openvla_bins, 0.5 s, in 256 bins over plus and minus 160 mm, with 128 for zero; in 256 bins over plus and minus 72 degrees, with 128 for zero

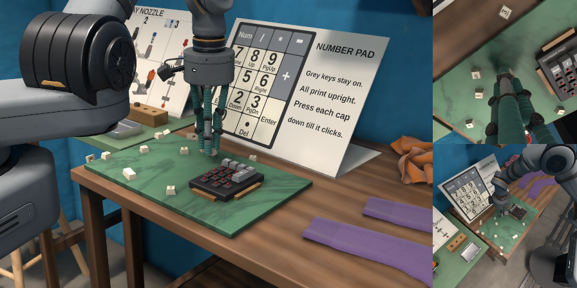R -16 1 986, -1 92 38, 84 22 -50, 18. Camera 1197, 1 -93 -37

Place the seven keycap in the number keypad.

136 126 86 128 56 98 27
